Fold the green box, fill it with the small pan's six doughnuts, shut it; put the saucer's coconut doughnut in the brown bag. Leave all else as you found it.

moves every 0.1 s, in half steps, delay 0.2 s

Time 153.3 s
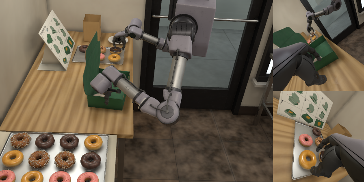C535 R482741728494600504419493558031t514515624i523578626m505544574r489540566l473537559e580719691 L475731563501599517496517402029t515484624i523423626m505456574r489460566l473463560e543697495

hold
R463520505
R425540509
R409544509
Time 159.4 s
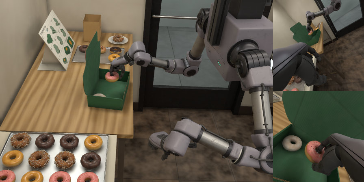C535 R483740631493600501403493525015t515525624i522566625m505544566r488541559l473539554e587719632 L537731475494598516532517407029t515484624i523423626m505456574r489460566l473463560e625697437

R423554506
R456568503
R483576501
R494572501
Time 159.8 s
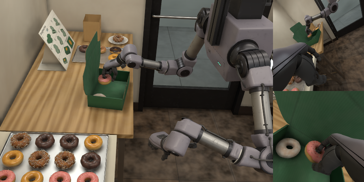C535 R469749632494600501403494524015t515525624i522565625m505544566r488541559l473539554e576718627 L537731475494598516532517407029t515484624i523423626m505456574r489460566l473463560e625697437

R498560499
R501548498t501504499i500496499
R500528500t500501500i500499500
Rt500499500i500501500
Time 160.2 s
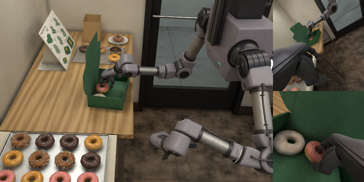C535 R468764632494600501403494524015t515525624i522565625m505544566r488541559l473539554e576719624 L537731475494598516532517407029t515484624i523423626m505456574r489460566l473463560e625697437

hold
R500494500t500499500i500501500
R500478500t500499500i500501500
R500458500i500501500
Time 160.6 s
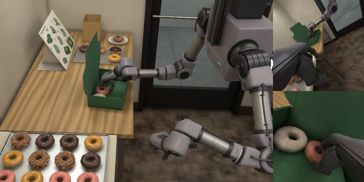C535 R468766632494600501403493524017t515524624i522567626m505544566r488541559l473539554e576719624 L537731475494598516532517407029t515484624i523423626m505456574r489460566l473463560e625697437

R500436500t500496500i500504500
R503422499500502500500t500499500i500502500m500500504r500499503l500499503
R520426498499510497500t500496500i500505500m500500506r500499505l500499504
R540440497499522494500t500499500i500502500m500500506r500499505l500499504
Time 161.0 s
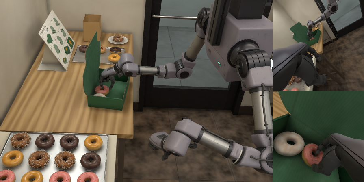C535 R468755632493600502403493525020t515521624i522569626m505544566r488541559l473539554e576719626 L537731475494598516532517407029t515484624i523423626m505456574r489460566l473463560e625697437

R563456495496534491500t500495500i500505500m500500504r500500504l500500503
R574470492495540490500t500494500i500506500l500500502
R549486493498528492500t500495500
R518498497m500500501
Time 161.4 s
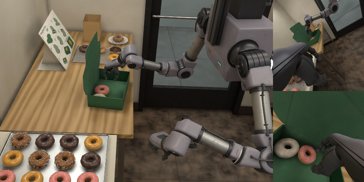C535 R478743631497600500410497543026t515518624i523574626m505544573r489540565l473538558e581720624 L537731475494598516532517407029t515484624i523423626m505456574r489460566l473463560e625697437

hold
R499500502
hold
hold
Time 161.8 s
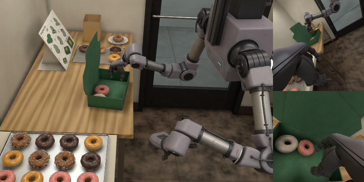C535 R483742631500600500414500550031t515515624i523578626m505543574r489540566l473538559e581721622 L537731475494598516532517407029t515484624i523423626m505456574r489460566l473463560e625697437

B502497499
B505491495
B509483489
B514474484
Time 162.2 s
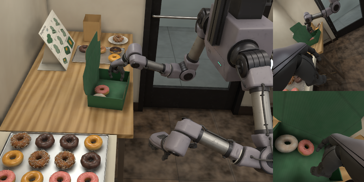C535 R483742631500600500414500551031t515514624i523578626m505543574r489540566l473538559e580721624 L536731476494599516532517407029t515484624i523423626m505456574r489460566l473463560e623697438

B519465479
B523457475
B526450471
B529445468
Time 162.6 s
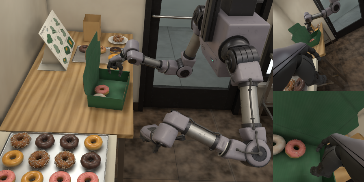C535 R478742649500600500416500555031t515514624i523578626m505543574r489540566l473538559e575721639 L524731491495598517527517405029t515484624i523423626m505456574r489460566l473463560e606697451

B530443466
B531441465
B531441465
B531440465
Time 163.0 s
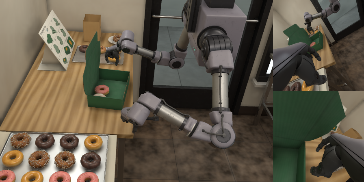C535 R472742685500600500422500563031t515514624i523578626m505543574r489540566l473538559e567721665 L502731523497598517518517403029t515484624i523423626m505456574r489460566l473463560e579697474

B529443467
B527447469
B524454472
B522459475
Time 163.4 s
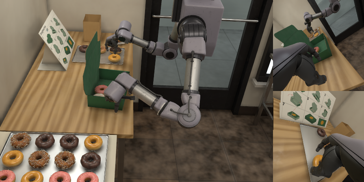C535 R469741723500600500429500571031t515514624i523578626m505543574r489540566l473538559e562721692 L482731558499598517508517402029t515484624i523423626m505456574r489460566l473463560e555697501

B518467480
B514475485
B509484490
B503493496
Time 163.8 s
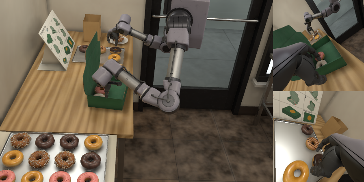C535 R470741747500600500434500575031t515514624i523578626m505543574r489540566l473538559e560721709 L471731582500598517501517402029t515484624i523423626m505456574r489460566l473463560e541697519

hold
hold
hold
hold
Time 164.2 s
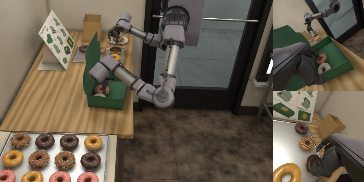C535 R471742751500600500435500576031t515514624i523578626m505543574r489540566l473538559e561721710 L470731586500599517500517401029t515484624i523423626m505456574r489460566l473463560e540697521

hold
hold
R458514506
R415528515
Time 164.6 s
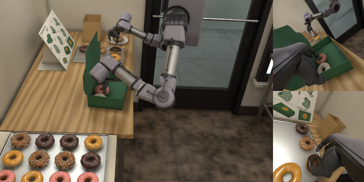C535 R471742751500600500435500576031t515514624i523578626m505543574r489540566l473538559e561721710 L470731586500598517500517402029t515484624i523423626m505456574r489460566l473463560e540697521

R392532517t500501500
R397532517
R398536516
R398534516
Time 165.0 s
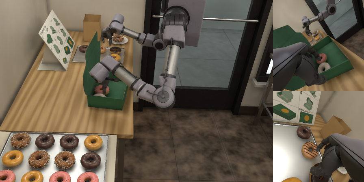C535 R453747754501600500435501576031t515515624i523578626m505544574r489540566l473538559e541717709 L470731586500599517500517402029t515484624i523423626m505456574r489460566l473463560e540697521

R395534516501502503500
R402532516t500502500i500498500
R429534512t501503500i500497500
R458538506t501505500i500495500m500500497r500500498l500500498
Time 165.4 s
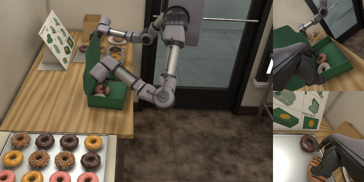C535 R431755758501600499436501577031t515515624i523578626m505544574r489540566l473538559e520705709 L470731586500598517500517402029t515484624i523423626m505456574r489460566l473463560e540697521

R483544501t500502500i500498500m500500499r500500501l500500501
R496542500t500501500i500498500m500500501r500500501l500500501
R500526500t500505499i500494499m500500499r500500499l500500499
Rt499500500i500499500m500500501r500500501l500499500
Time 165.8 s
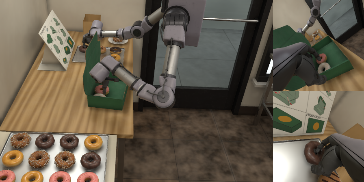C535 R423764759500600500436501577025t515519624i523574626m505544573r489540565l473538559e512699709 L470731586500598517500517402029t515484624i523423626m505456574r489460566l473463560e540697521

Rt500504499i500496499m500500499r500500499l500500499
Rt500499500i500500501m500500501r500500501l500500501
Rt500503500i500496500m500500501
hold
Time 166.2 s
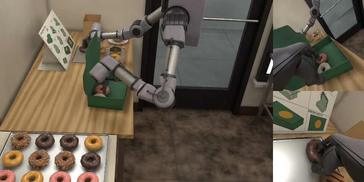C535 R423766759500600500436500577019t515522624i522569626m505543574r489540566l473538559e512698709 L470731586500598517500517402029t515484624i523423626m505456574r489460566l473463560e540697521

Rt500503501i500495500
Rt500501500i500498499
Rt501505499i500494498m500500498r500500498l500500498
Rm500500497r500500497
Rt501506499m500500497l500500497
Ri500495499m500500497r500500497
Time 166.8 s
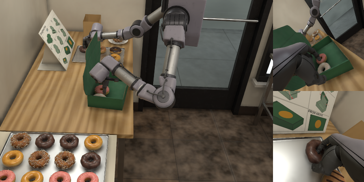C535 R423766759500600500436500577018t515523624i522568625m505543573r489540564l473538558e512699709 L470731586500598517500517402029t515484624i523423626m505456574r489460566l473463560e540697521

Rm500500497r500500497l500500498
Rm500500497l500501498
R500494500
R500472500m500500498r500501498l500501498
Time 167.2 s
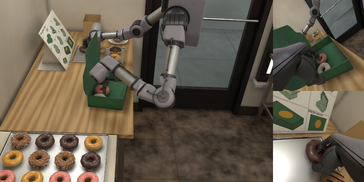C535 R423766759500600500436500577017t515524624i522568625m505544569r489540561l473538555e512699709 L470731586500598517500517402029t515484624i523423626m505456574r489460566l473463560e540697521

R502450501
R518438497500502500500
R542438494500506500500
R571452488500512500500
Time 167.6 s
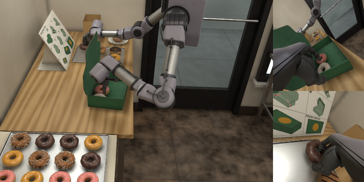C535 R424756759499600500436500577017t515524624i522568625m505544567r488541559l473539553e516702709 L470731586500598517500517402029t515484624i523423626m505456574r489460566l473463560e540697521

R590466486501516498500
R598476484499516497500
R599476482498516499500
R598476484498516499500
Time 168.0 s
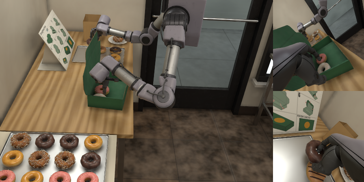C535 R442748756499600500445499583016t515524624i522567625m505544567r488541559l473539553e532713707 L470731586500598517500517402029t515484624i523423626m505456574r489460566l473463560e540697521

R600474485499516497500
R600474485499516497500
R591478487499516497500
R556486493
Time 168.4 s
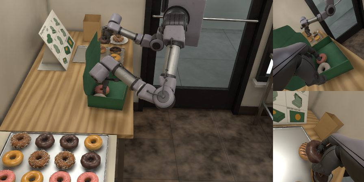C535 R463742752499600500455500589016t515525624i522567625m505544567r488541559l473539553e549719705 L470731586500598517500517402029t515484624i523423626m505456574r489460566l473463560e540697521

R520494498500504500500
hold
hold
R500502500499500497500 B499501500
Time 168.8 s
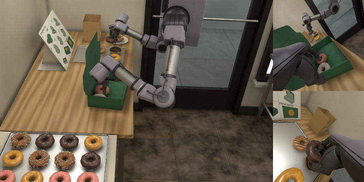C535 R471740751499600500459499591016t515525624i522567625m505544567r488541559l473539553e554721705 L470731586500598517500517402029t515484624i523423626m505456574r489460566l473463560e540697521

R500500500 B497505502
R501500498500500500500 B493514505
B489524509
R502502494 B484534513
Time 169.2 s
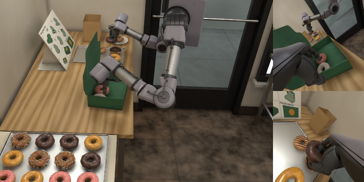C535 R471740748500600500458500591016t515525624i522567625m505544567r488541559l473539553e554721702 L471731583500598518500518402029t515484624i523423626m505456574r489460566l473463560e542697518

B479541516
B475548518
Rt500504499m500501499 B472554521
B471556522
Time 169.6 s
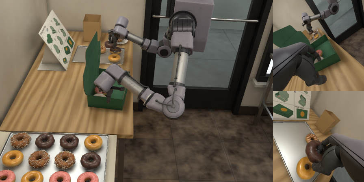C535 R471740725500600500454500589016t515525624i522567625m505544567r488541559l473539553e557721682 L479731560499598518505518402029t515484624i523423626m505456574r489460566l473463560e553697498

B470558523
B470559523
B471557522
B473554521
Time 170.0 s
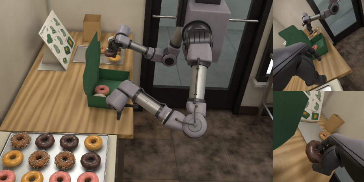C535 R475740690500600500448500586016t515525624i522567625m505545566r488541559l473539553e562721654 L494731526498598517512517402029t515484624i523423626m505456574r489460566l473463560e571697470

B476549519
B478543516
B482535513
B487526510
